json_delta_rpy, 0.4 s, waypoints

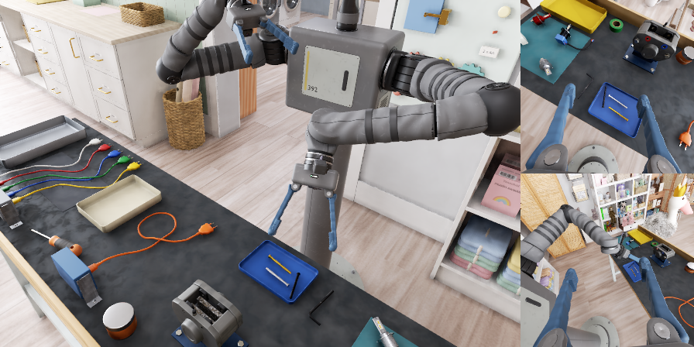R 342 -57 442, 34 84 -41, 93 -38 -1, 124. L 591 203 139, 62 18 -77, 28 -96 0, 124. Camera 1121 455 735, -66 -46 -59, -58 82 1

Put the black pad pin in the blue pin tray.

{"done": true}
